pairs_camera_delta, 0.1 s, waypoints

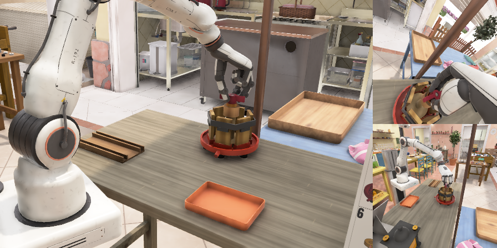R 152 -97 1307, -2 93 38, 94 -10 31, 19, tips 10 47 175, 33 81 176, 10 93 179, -14 61 80, -31 60 73. Base. Camera 589, 2 -93 -37

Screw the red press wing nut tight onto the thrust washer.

position x=+1 y=+0 z=-2 rotation rx=-0.2 ry=+1.1 rz=+0.6 grip=+2 thumb thumb_x=+1 thumb_y=-1 thumb_z=+0 index index_x=+0 index_y=+2 index_z=+0 middle middle_x=+0 middle_y=+2 middle_z=+0 ring ring_x=+0 ring_y=+0 ring_z=+0 little little_x=+1 little_y=+0 little_z=+0 | base forward=+1 left=+0 turn_left=+0.0
